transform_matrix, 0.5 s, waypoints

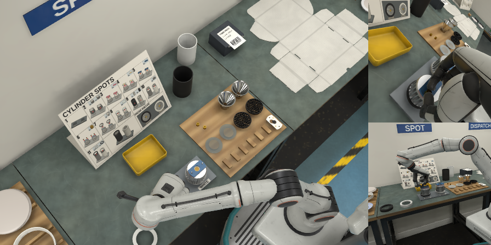R 505 354 88, 1 -1 -100, 18 -98 1, 0, tips 24 51 155, 26 80 157, 9 64 89, -15 61 80, -31 59 72. Base. Camera 214 678 1566, 26 -36 -89, -76 -65 4
matrix: 0.984 0.178 0.008 0.505 0.178 -0.984 -0.006 0.354 0.007 0.007 -1.000 0.088; gripper: 0.000; thumb: 0.024 0.051 0.155; index: 0.026 0.080 0.157; middle: 0.009 0.064 0.089; ring: -0.015 0.061 0.080; little: -0.031 0.059 0.072
base: 0.000 0.000 0.000

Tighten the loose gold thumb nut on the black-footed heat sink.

matrix: 0.984 0.180 0.005 0.505 0.180 -0.984 -0.006 0.354 0.004 0.007 -1.000 0.087; gripper: 0.008; thumb: 0.024 0.047 0.155; index: 0.025 0.088 0.156; middle: 0.009 0.061 0.099; ring: -0.015 0.060 0.086; little: -0.030 0.057 0.077
base: 0.000 0.001 0.000
